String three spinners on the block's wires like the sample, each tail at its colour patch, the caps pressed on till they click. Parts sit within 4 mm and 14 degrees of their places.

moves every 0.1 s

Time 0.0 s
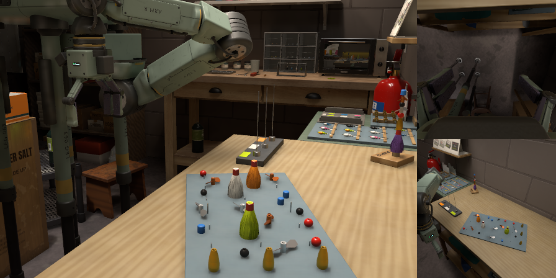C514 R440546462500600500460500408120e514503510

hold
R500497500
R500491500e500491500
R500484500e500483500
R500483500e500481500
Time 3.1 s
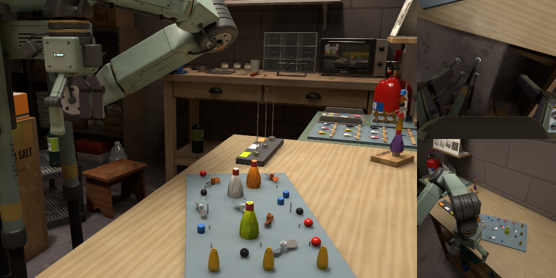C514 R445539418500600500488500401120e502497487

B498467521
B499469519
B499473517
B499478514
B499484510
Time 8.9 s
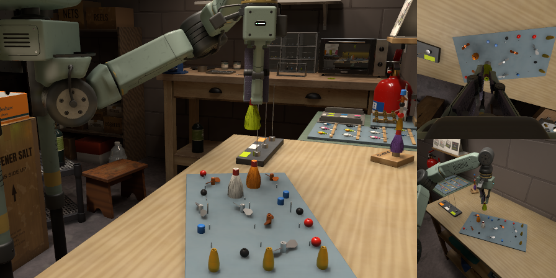C514 R523526435500600500496500400011e496500514

R506484554
R506485554
R506486554e473491534
R506488554e471490532
R506489553e473494529
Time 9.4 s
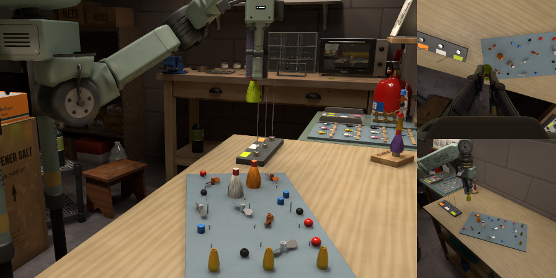C514 R526518463500600500496500400011e484498532

R507491553e474497526
R506492553e472494524
R505494547e475495520
R504497540e479497516
R503502526e487501511
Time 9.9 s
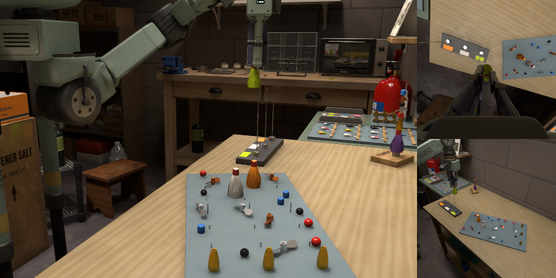C514 R528515488500600500495500400011e471496544

R502504516
R501503506
hold
hold
R500500500
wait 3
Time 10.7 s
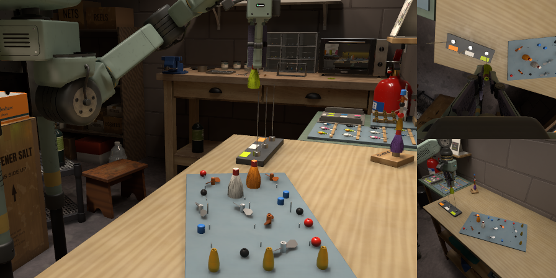C514 R529516493500600500495500400011e469497546

R504499500
R507498499
R508499499
R506501499
R503502500
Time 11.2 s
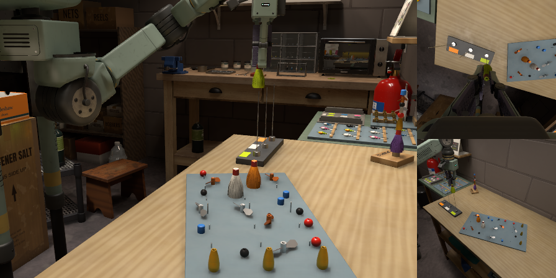C514 R532516492500600500495500400011e471497544

hold
hold
R500500500
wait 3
R500503499
R500507499
R500509500
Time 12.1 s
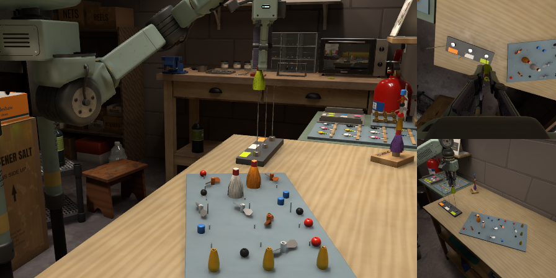C514 R532517492500600500495500400011e471497545

R500509500
R500513500
R500519500
R500524500
R500527500
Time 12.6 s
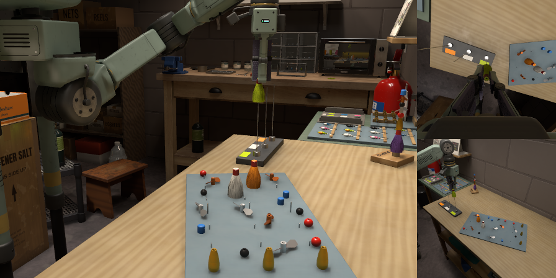C514 R532526492500600500495500400011e471502547

R500529500e497512509
R500528500
R500529500
R500529499e495508507
R500528500e491498505
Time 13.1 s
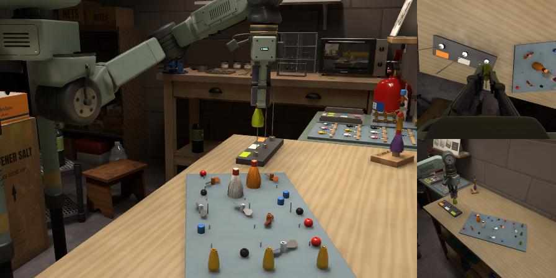C514 R532541492500600500495500400011e470508551

R500527500e492501506
R500526500e497508506
R500525500
R500519500
R500512500500500500511
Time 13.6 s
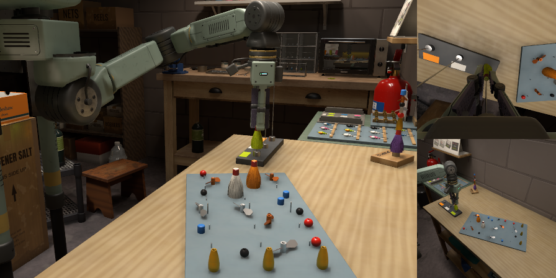C514 R532553492500600500495500400011e469511553

R500506500
hold
hold
R500500500
hold
hold
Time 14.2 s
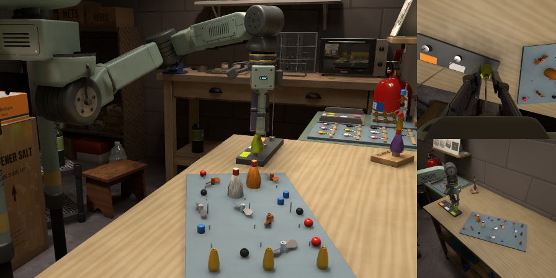C514 R532555492500600500495500400022e469511554

R500490500
R500478500
R500464500
R500455500
R500452500
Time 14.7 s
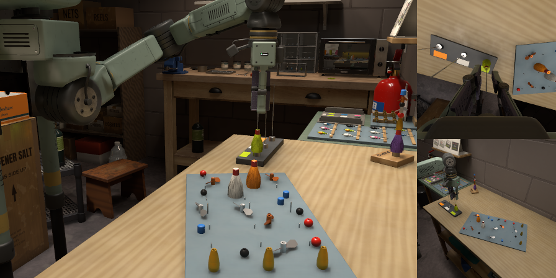C514 R532539492500600500496500400022e468506551

R500455498
R498467493
R495480484
R492494470e506489488
R488503456500500500500e511490484
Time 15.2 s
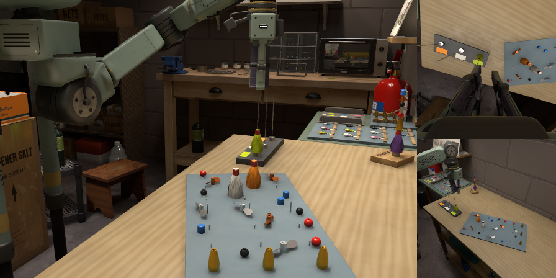C514 R530528483500600500495500400022e470497545

R486509450e514493483
R486512448e516494481
R486515449e519497479
R486517449e527509478
R486518450e528512477
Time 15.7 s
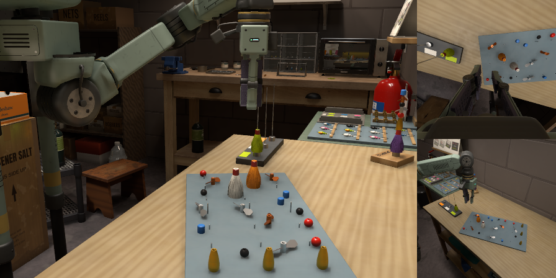C514 R522535456500600501496501400022e480496535

R487521450
R487524452
R488526455e526515473
R490528463e525521478
R493527473
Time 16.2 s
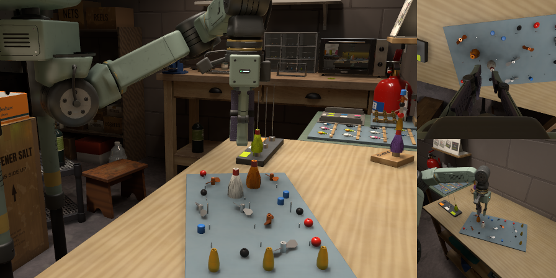C514 R516548434500600501496501400022e494502521

R495522485
R497516493
R500508499
R501503500
hold
hold
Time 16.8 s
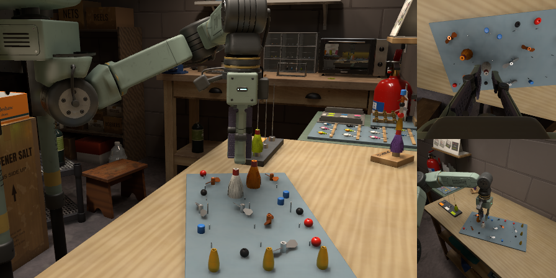C514 R516554431500600500496500400022e496505518

hold
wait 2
R499508500
R499515501
R500517501
R501512501500500500478
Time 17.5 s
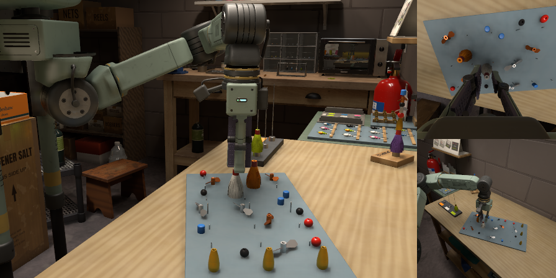C514 R516559431500600500496500400022e497507519

R500507500
hold
R500501500
hold
hold
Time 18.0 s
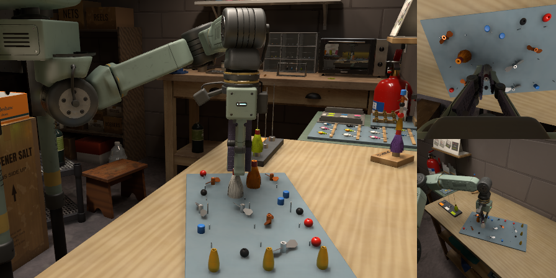C514 R515560431500600500495500400012e497508519

R500491500
R500480501
R502466505
R504457511
R506452519
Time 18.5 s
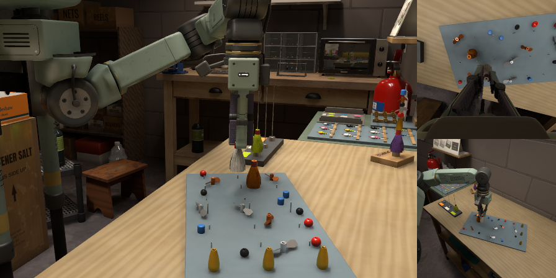C514 R516545434500600500495500400011e495503520

R508454527
R510459535
R512463540
R513469543
R515473546
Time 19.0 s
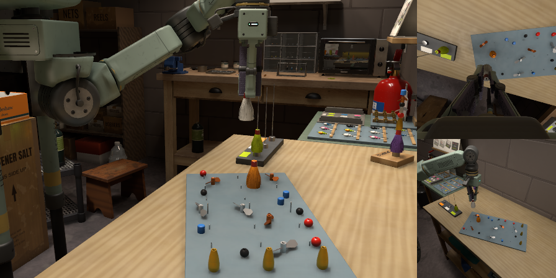C514 R521527451500600499495499400011e487498529

R515477548e482497520
R516481550
R515484550
R516487551e482497518
R517489553e478492517
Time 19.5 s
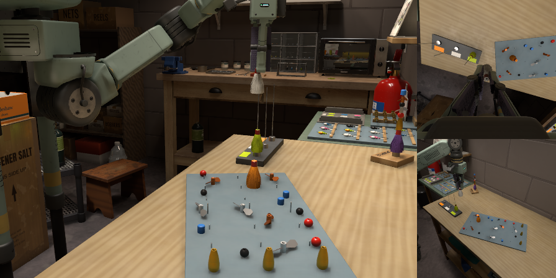C514 R530516480500600499495499400011e478498539

R516491553e477490515
R516494551e480493512
R516497552e483495511
R514500545e488499508
R511502537e492501507
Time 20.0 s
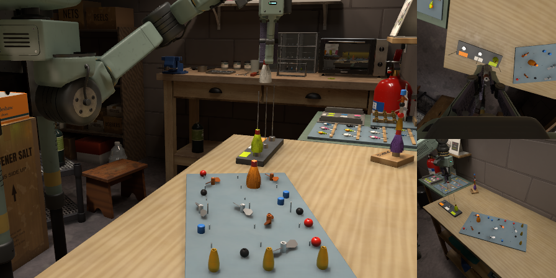C514 R538514505500600500495499400011e469495545

R508505525e495503505
R505506514
R503505506
hold
hold
hold
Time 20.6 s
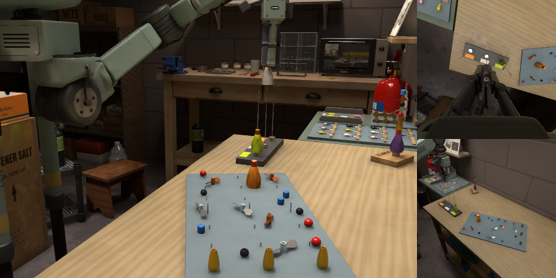C514 R540516511500600500495500400011e468496546

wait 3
R499504499
R499507499
R500508500
R500509500
R500514500
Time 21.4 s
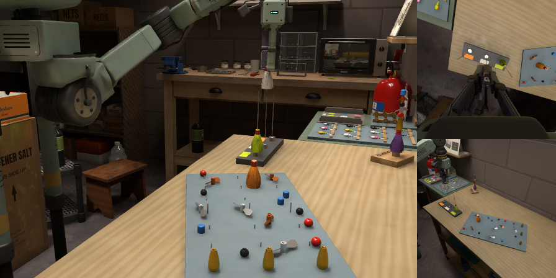C514 R539519511500600500495500400011e467498548

R500520500
R500525500
R500528500
R500528500
R500528500
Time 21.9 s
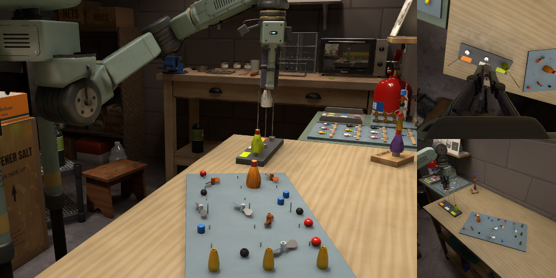C514 R539532511500600500496500400011e467504552

R500528499
R500528499499500500500
R500528500
R500529500
R500526500
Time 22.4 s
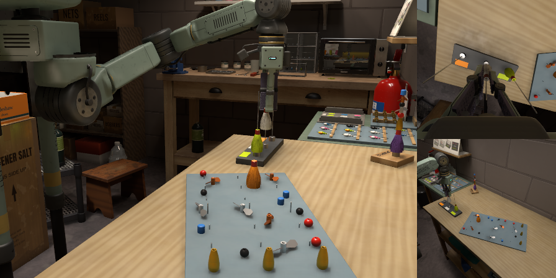C514 R540547511500600500495500400011e466512556

R500524499
R500519499e498505503
R500512499500500500511e498502502
R500506499
hold
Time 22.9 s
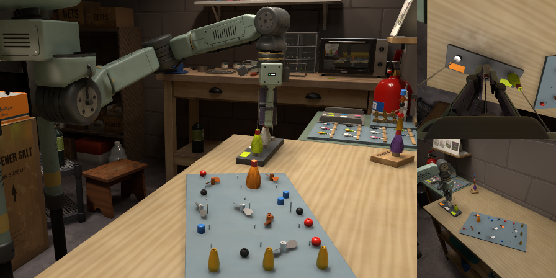C514 R539555511500600500496500400015e465515557

R500500500
hold
hold
hold
R500491501
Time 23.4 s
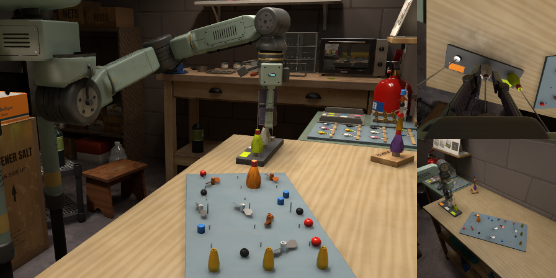C514 R539555511500600500496500400023e465515557

R500479501
R500464500
R500456499
R500452500
R500455499
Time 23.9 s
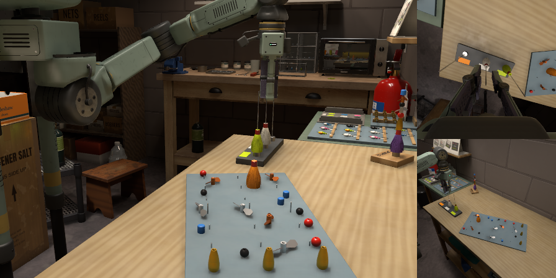C514 R539535511500600500496500400023e466507553

R499465494
R497476485
R494487471
R491493457
R489498449
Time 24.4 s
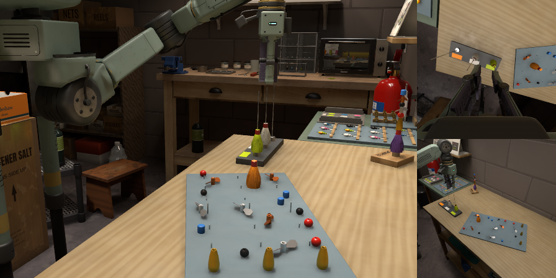C514 R537526499500600500496500400023e469500547

R488502447e512490484
R488505447
R489508448
R489511448
R489514450
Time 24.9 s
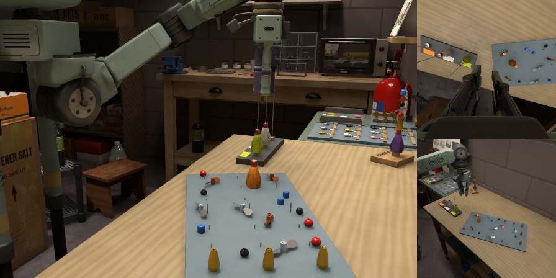C514 R531529469500600500496500400023e477496538

R489518451
R490523453e517499479
R491530457e521510482
R492534463e524522485
R495536473e520524491
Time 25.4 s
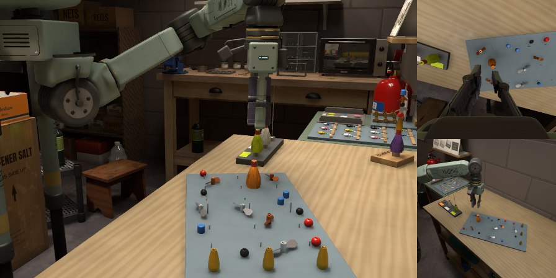C514 R526544447500600500496500400023e488500528

R497534483
R498525493
R499517498
R500508500
hold
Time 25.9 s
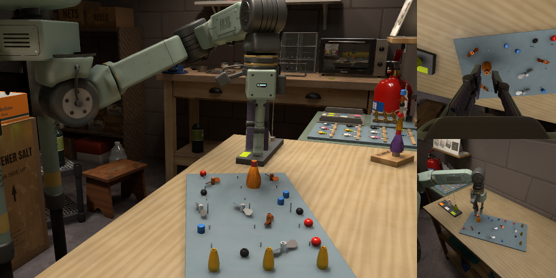C514 R525554444500600500496500400023e492505527

hold
hold
hold
R500501500
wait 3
R500507500
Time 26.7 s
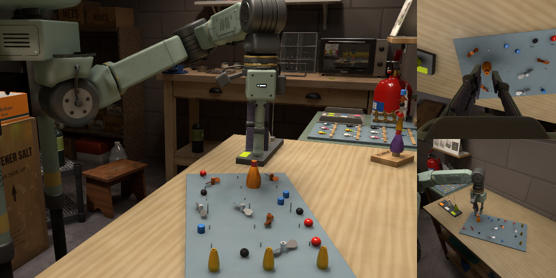C514 R525554444500600500496500400023e492506527

R500515499
R500516499
R500512500500500500478
R500507500
hold
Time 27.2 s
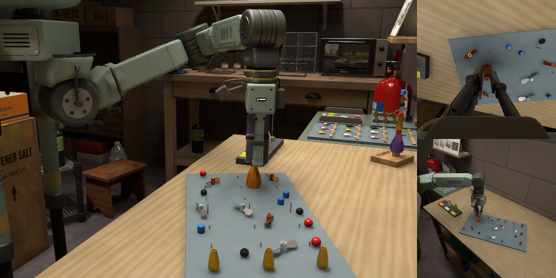C514 R525560444500600500496500400012e492508528

R500501500
hold
hold
R500491501
R501479502
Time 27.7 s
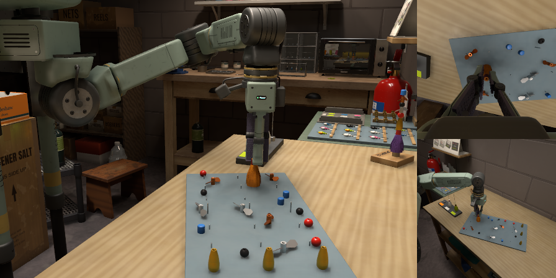C514 R525558444500600500496500400011e492508528

R506465507
R511457514
R516455523
R519457530
R520463537
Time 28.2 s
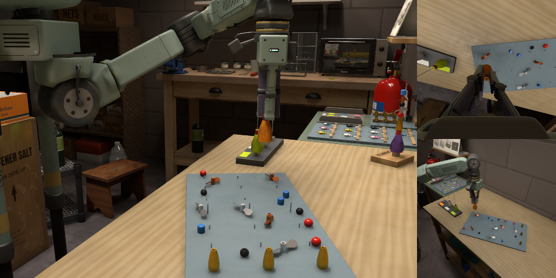C514 R532536455500600499496499400011e488501529

R519466542
R517471546
R515474548
R513477551e484493514
R510479552
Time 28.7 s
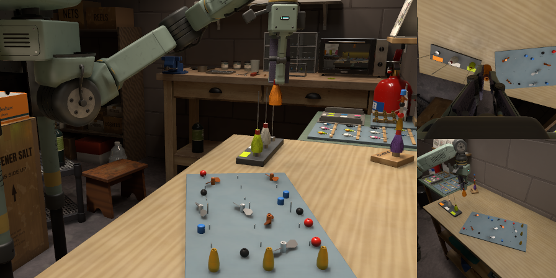C514 R540522479500600499496499400011e481498535

R508481555
R507485554
R507487555e482495513
R506489555e481490510
R506491555e482490508
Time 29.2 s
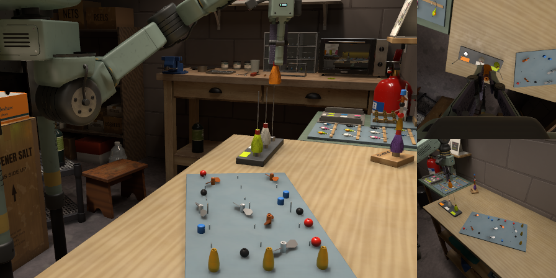C514 R544515508500600499496499400011e472496542

R506494555e485493507
R507499550e490497506
R507503541e495500504
R506506526
R504507514
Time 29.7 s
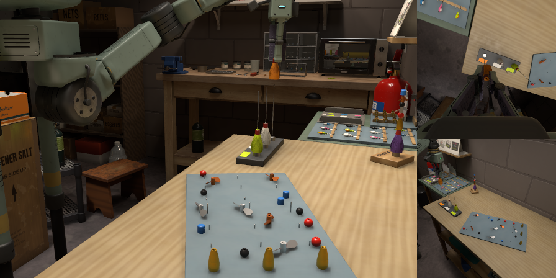C514 R547515528500600499496499400011e468495545

R502506506
hold
hold
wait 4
R500504499
R501507499
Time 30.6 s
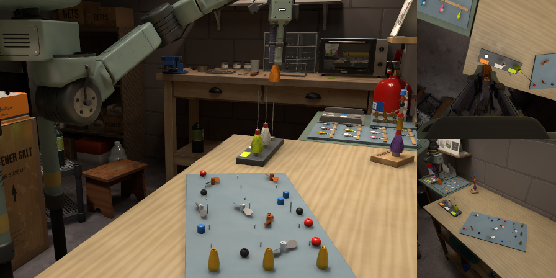C514 R547516529500600500496500400011e468496546

R501509500
R500509500
R500514500
R500519500
R500525500
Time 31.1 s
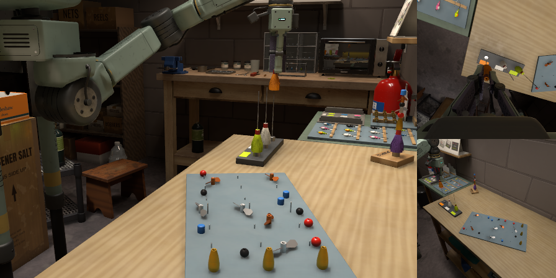C514 R547523529500600500496500400011e467499549

R500527500
R500528500
R500529500
R500529499
R501528499
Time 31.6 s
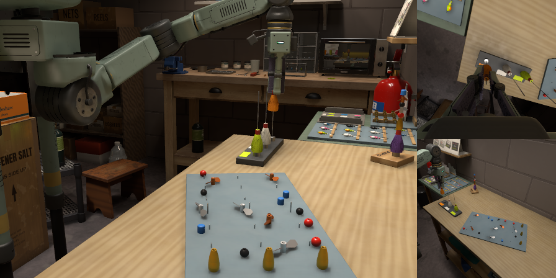C514 R547538529500600500496500400011e465506554

R501528500
R501528500
R500527499
R500525499
R500519499
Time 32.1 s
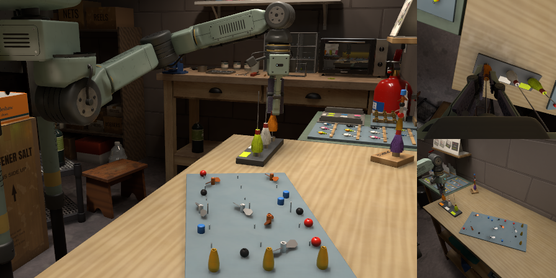C514 R547551529500600500496500400011e464513557

R501513500500500500511
hold
R500502499
hold
hold
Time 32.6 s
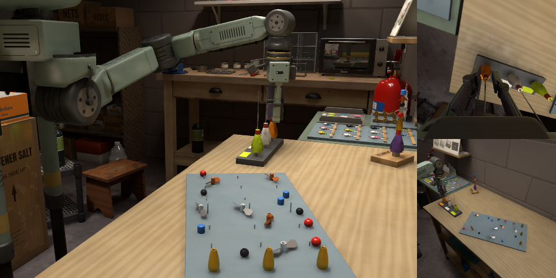C514 R547555529500600500496500400022e464515557

hold
R500490501
R500478501
R500462500
R501453500
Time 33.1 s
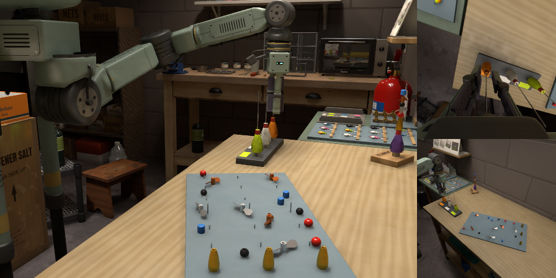C514 R547547529500600500496500400022e465511556

R500451500
R500455498
R499467491
R499478480
R499489465
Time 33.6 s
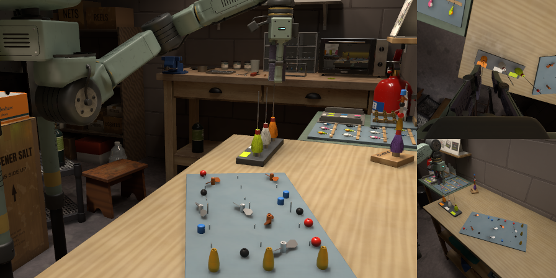C514 R547527525500600500496500400022e467501550

R499496453e509491488
R498501445
R497502443
R497503444
R498504444
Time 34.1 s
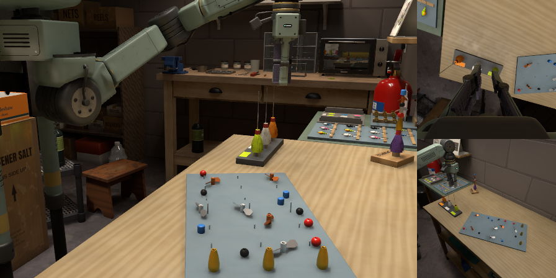C514 R546527498500600501496501400022e474497542

R498505444
R498505444
R497506444e517494476
R497506444
R497507444
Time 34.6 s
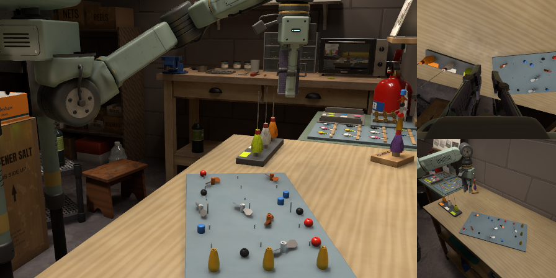C514 R545530469500600501496501400022e484495530

R498508444
R498509444
R498508444
R498509445
R498509445e518507463
